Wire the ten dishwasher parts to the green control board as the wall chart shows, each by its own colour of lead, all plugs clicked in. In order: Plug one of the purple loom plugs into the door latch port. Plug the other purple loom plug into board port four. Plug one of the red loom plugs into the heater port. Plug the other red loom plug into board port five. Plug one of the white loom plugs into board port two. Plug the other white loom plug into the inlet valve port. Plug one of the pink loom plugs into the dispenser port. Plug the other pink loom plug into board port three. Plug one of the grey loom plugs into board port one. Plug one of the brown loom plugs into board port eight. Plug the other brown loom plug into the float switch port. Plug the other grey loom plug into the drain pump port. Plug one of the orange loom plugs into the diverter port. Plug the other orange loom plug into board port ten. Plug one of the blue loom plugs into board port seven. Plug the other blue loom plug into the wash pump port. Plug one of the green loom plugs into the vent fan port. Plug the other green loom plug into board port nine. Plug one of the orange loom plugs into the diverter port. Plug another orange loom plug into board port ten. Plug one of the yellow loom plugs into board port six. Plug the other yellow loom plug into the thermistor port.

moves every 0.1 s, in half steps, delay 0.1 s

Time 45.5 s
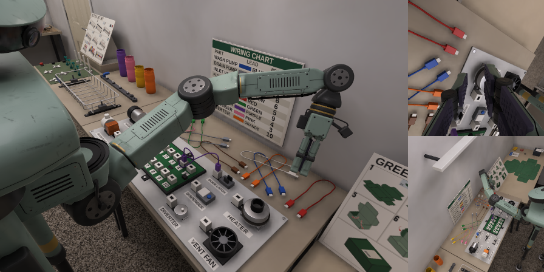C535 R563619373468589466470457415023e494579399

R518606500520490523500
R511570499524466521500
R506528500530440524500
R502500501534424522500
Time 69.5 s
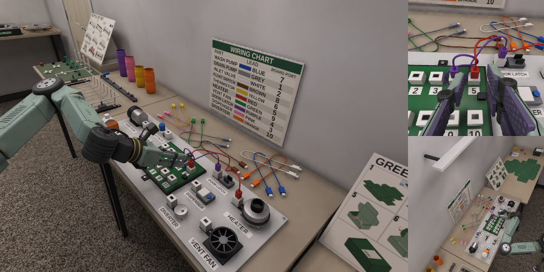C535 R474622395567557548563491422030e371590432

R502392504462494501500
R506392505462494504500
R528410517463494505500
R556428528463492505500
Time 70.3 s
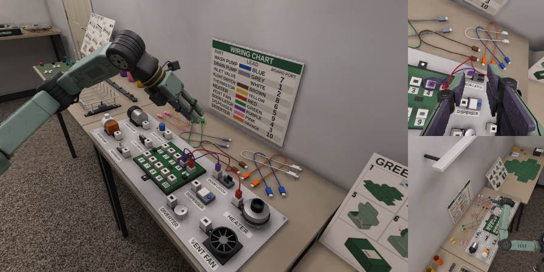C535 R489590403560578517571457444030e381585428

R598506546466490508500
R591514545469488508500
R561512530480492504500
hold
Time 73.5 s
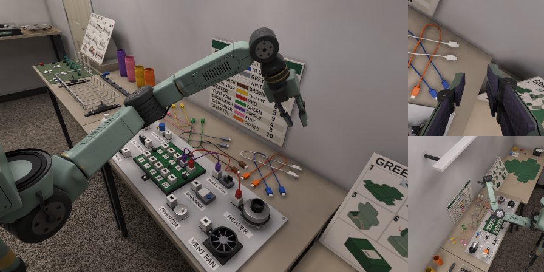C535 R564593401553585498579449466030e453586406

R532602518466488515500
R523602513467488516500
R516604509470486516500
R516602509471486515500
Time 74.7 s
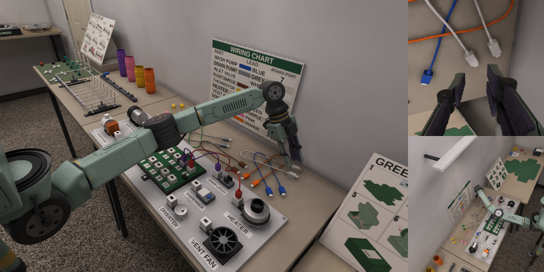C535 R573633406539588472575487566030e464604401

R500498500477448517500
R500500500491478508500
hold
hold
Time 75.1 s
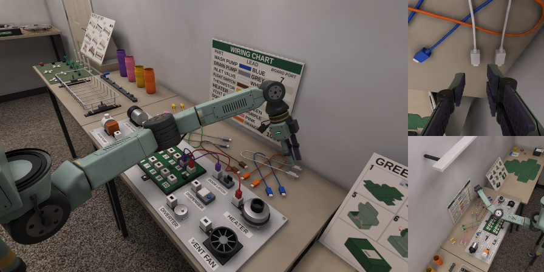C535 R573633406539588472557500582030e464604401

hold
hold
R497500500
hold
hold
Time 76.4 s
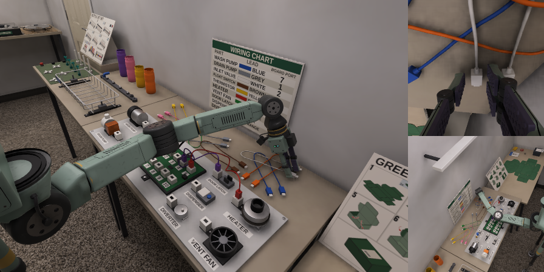C535 R573645405540588474556499583031e463611402

R500504500500498503470
hold
R499504502499500502500
hold
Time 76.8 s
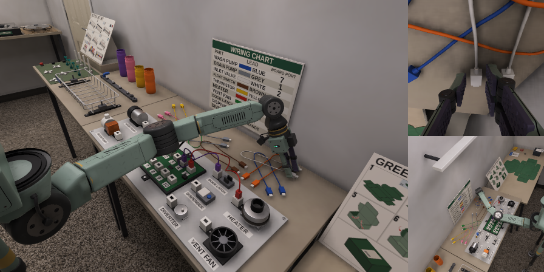C535 R573645405539588475555499583024e463611402

R500504500
hold
hold
hold
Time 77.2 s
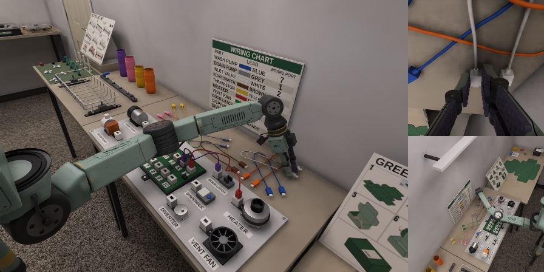C535 R573645405539588474556500583015e463611402

R500498497502500501500
R501466498508500512500
R503432497514500520500
R504436495511500515500
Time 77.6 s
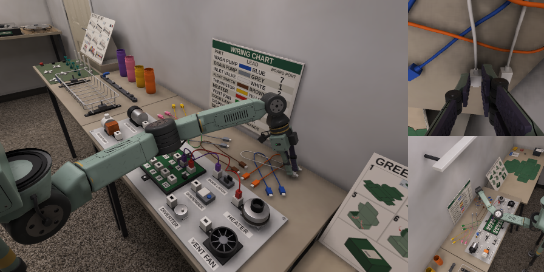C535 R574639405533592478556500583015e468604397

R501472498505500507500
R500498503
hold
hold
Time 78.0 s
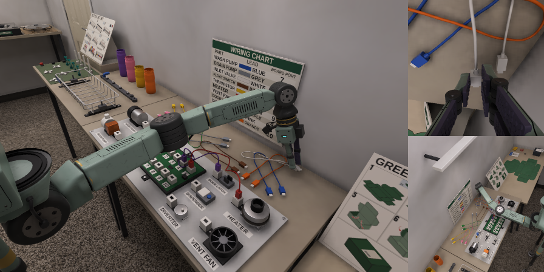C535 R574636405530593480556500583015e470600394

hold
hold
R500500500511530494500
R500500500520562486500
R500500500526578483500
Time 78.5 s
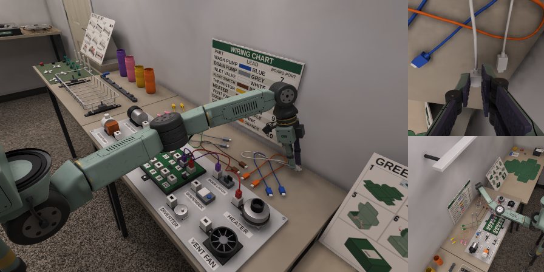C535 R574636404530593480566495575015e470600394

R500500500526578483500
R500500500526578483500
R496494505526576483500
R475468523526554483500e464504535
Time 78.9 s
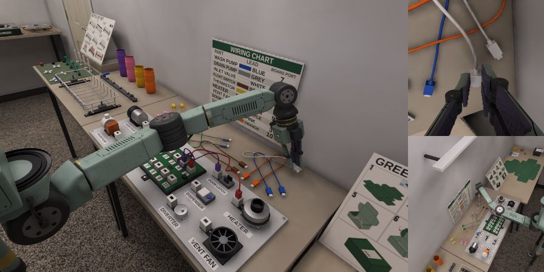C535 R574636405530593480593475526015e470600395

R450440541527532481500e430498564
R434424554528520480500
R433422555530518481500
R434422554530516484500
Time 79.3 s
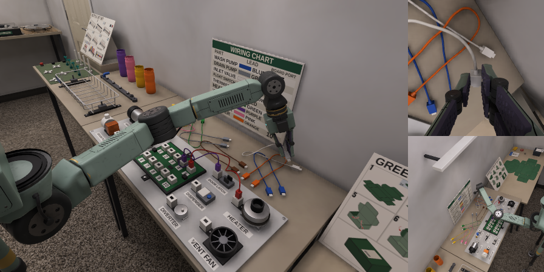C535 R563624413539592492592461497015e453598408

R435426552530516487500
R434424554533516487500
R436426555532516488500
R436424555532516488500
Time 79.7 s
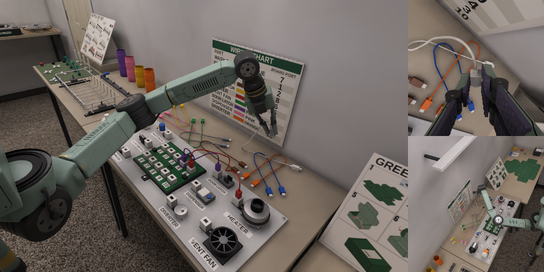C535 R550608424549587507586454476015e437593416

R437426554533516489500
R434424554536516489500
R435426552535514491500
R437424554536512492500
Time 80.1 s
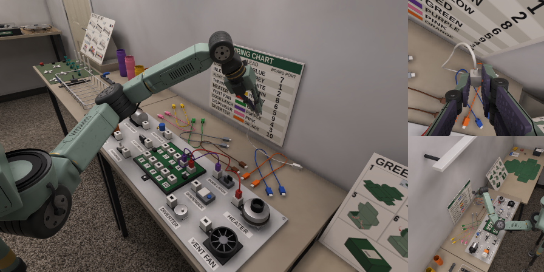C535 R536593435557579522578456456015e421588419

R437422554538512493500
R442418550537512495500e443480501
R445416547537512495500e450482499
R449414543538510496500
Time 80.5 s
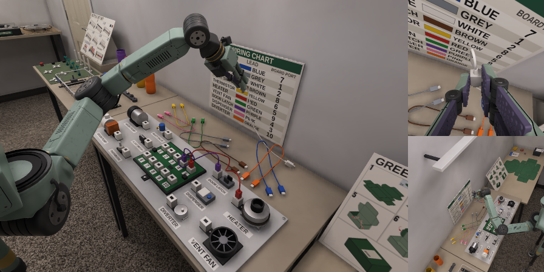C535 R525578444562570534573465441015e411584419

R449410543540508497500
R450408541538508499500
R449410543538506499500
R452410543540506497500
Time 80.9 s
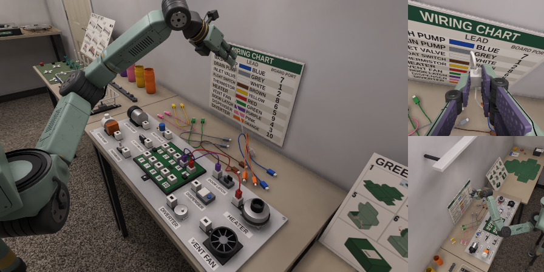C535 R515560453566559547568482429015e402579418

R454418540538504499500
R470446525524502500500
hold
hold
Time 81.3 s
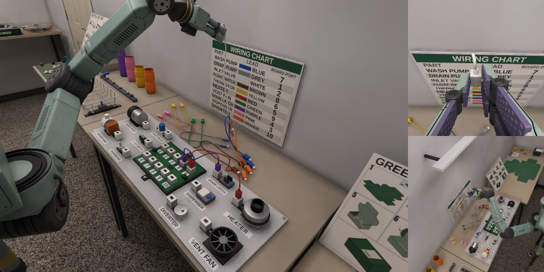C535 R505544460568545558565500424015e396574416

hold
R500500500
hold
hold
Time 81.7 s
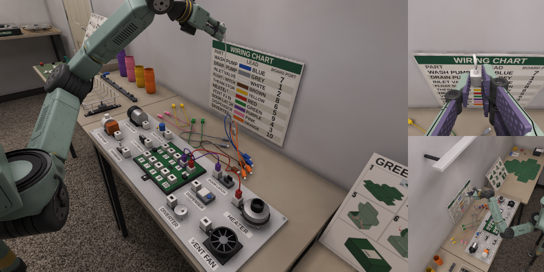C535 R506544460568545558565500424015e396575416

hold
hold
hold
R499500502500516500500
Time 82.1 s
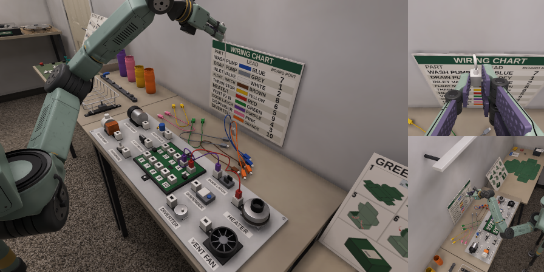C535 R506544460568545558565500424015e396575416

R499500502499530502500
R499500504497538503500
R500498503499538504500
R500498503499538504500
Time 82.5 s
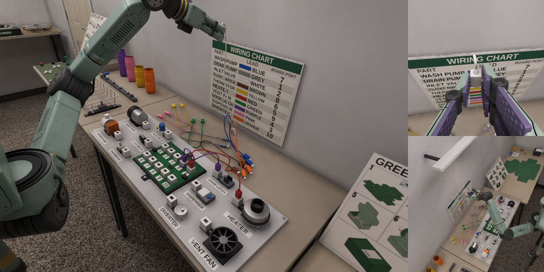C535 R506544461577547542548500412015e397579418

R500498503499536504500
R502502501499524502500
R502500501500508500500
hold
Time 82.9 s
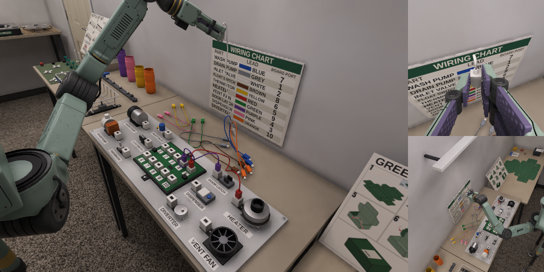C535 R506544461583549526530500405015e400581418

hold
hold
hold
hold
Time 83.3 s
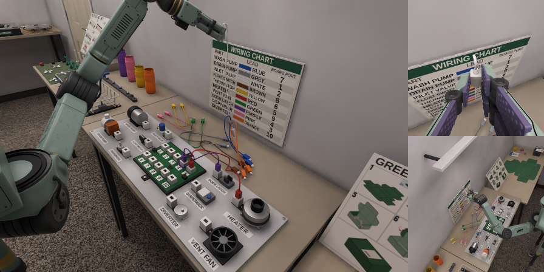C535 R506544461583549526530500405015e400580418

R528502466499492502500
R556504430499484502500e517486496
R573504407502480501500
R571504408502480501500
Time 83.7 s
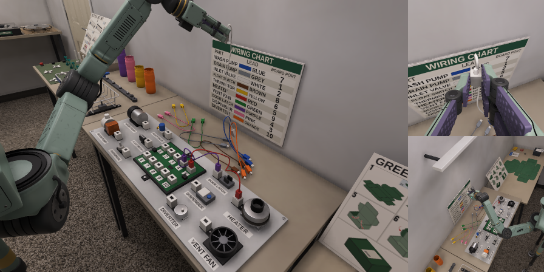C535 R513544452581550532537500407015e403578418

R568504411500482500500
R566504416500484500500
R541504448500490500500
R516502479
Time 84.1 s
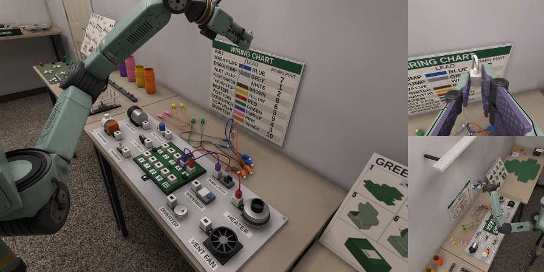C535 R527545435576550542548501412015e410570414

hold
hold
hold
hold
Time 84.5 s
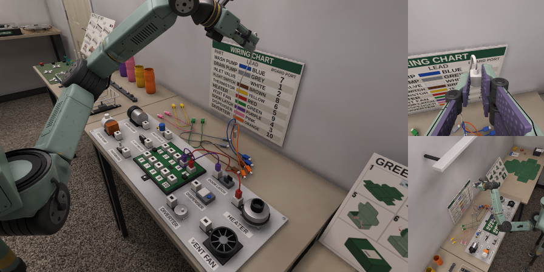C535 R528545434576550542549500413015e410570414

hold
hold
hold
R518540492
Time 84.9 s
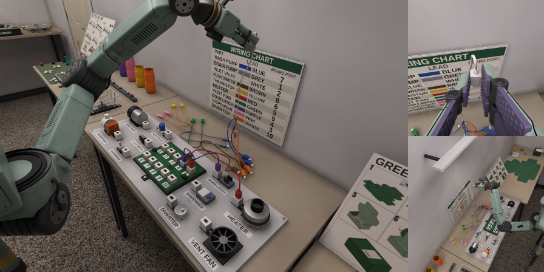C535 R527545434576550542549500413015e410570414

R536580481
R552604471
R556596464
R562582454499500502500
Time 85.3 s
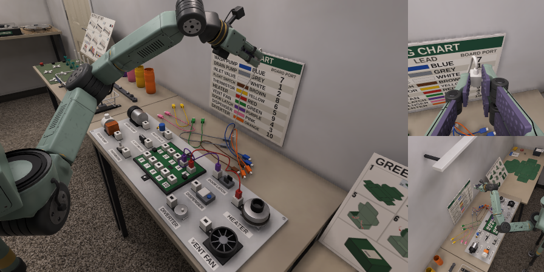C535 R534558431575550543549501413015e411575416

R569570446e557520499
R573564441
R574562440
R575558438
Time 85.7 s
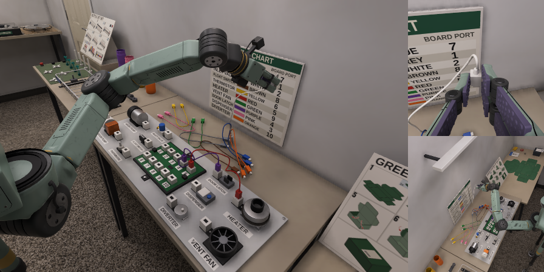C535 R549576419575551543549500413015e425580416

R578552435
R579548431
R579544431
R579532426
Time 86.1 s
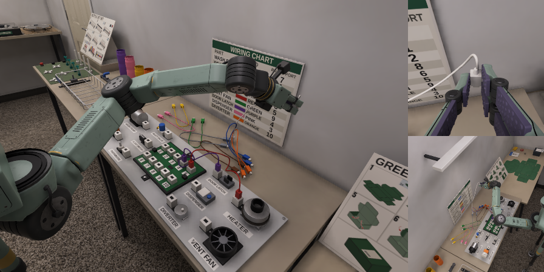C535 R564585408575551543549500413015e437581413

R579516423
R580502418
R573494423
R546494450
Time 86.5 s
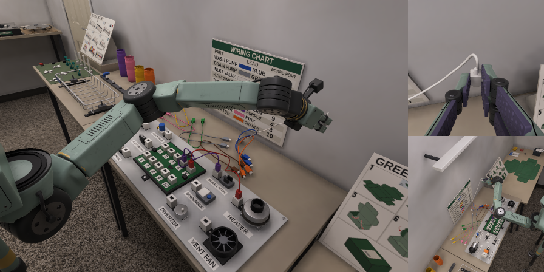C535 R580590392575551542549500413015e455581403

hold
hold
hold
hold
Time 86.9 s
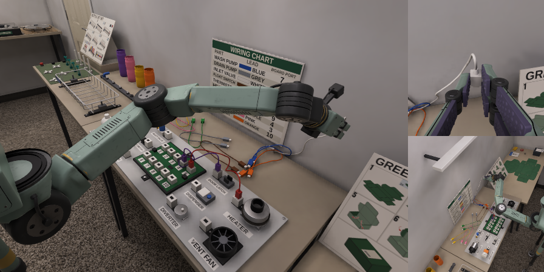C535 R586589386575550543549500413015e461581398

hold
hold
R478474531498500499500
R456450562
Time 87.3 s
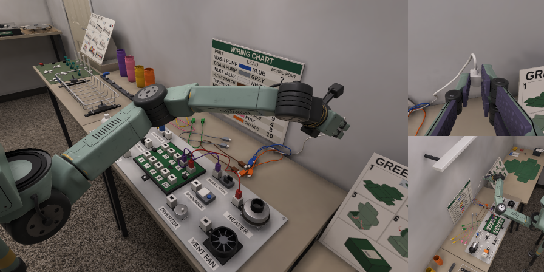C535 R586589386575551542549500413015e461581398

R443434583
R444436582
R444440579501500498500
R443444580
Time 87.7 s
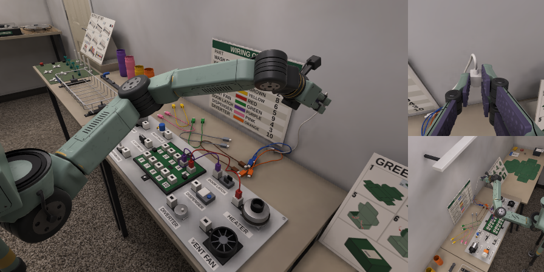C535 R575576402576550542549499413015e450577405

R437452583500498500500
R433462585500496500500
R431470588500494500500
R429474590500494500500
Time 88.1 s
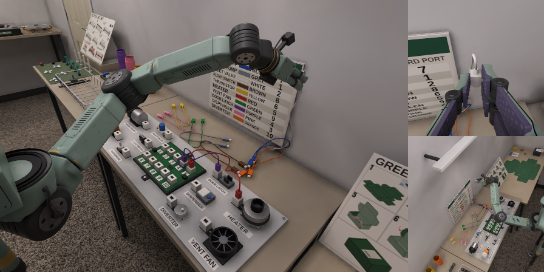C535 R561567419575550543550499413015e438575410

R429482590499492502500
R428494588499492502500
R426510587497490503500
R426520587499490504500
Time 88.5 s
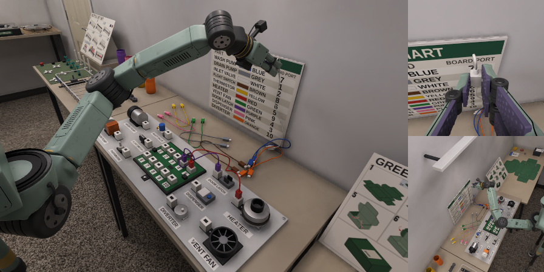C535 R544565439572551547555499417015e421577416

R427524583499490504500
R427530583498490506500
R427542580497490503500
R431552575499492502500
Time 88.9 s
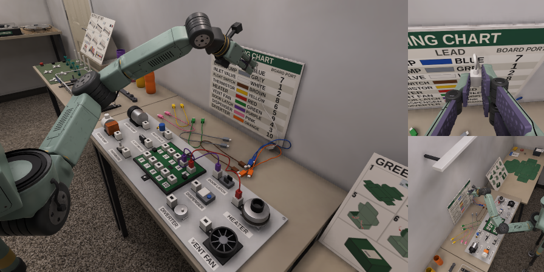C535 R531570454568553551560500420015e412580418

R432562571499494502500
R432566568499496502500
R433564567500496500500
R432562568500496500500
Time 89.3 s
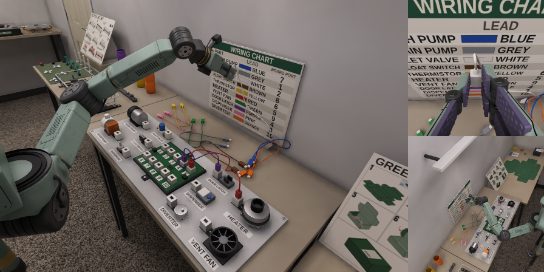C535 R517582468565554553563499422015e400589421

R428544570500496500500
R422526573
R417508579
R421498574
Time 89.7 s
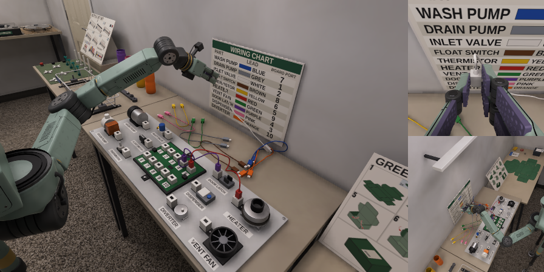C535 R502590483564554554565499424015e388598421

R452496546
R480498517
hold
hold
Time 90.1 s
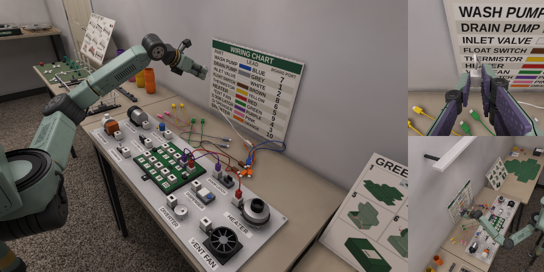C535 R493590491565554554565499424015e383600420

hold
hold
hold
R525476471
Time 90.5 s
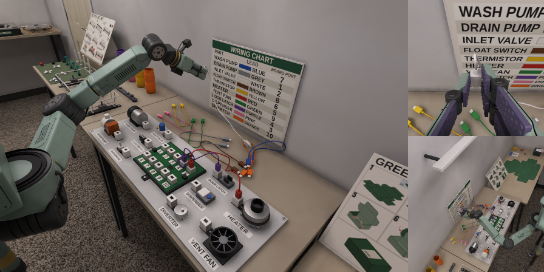C535 R493590491564554554565499424015e383600420

R549452442
R565440424
R563440422
R562442427
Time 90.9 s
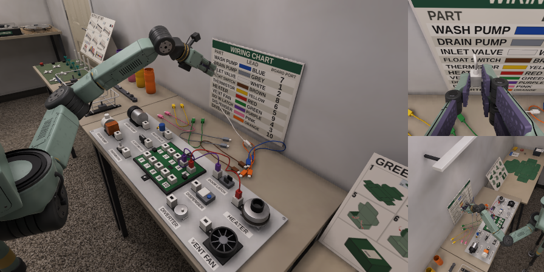C535 R503581480564554555565500424015e388593420

R562440427
R563444425
R562452424
R566458419e559462491
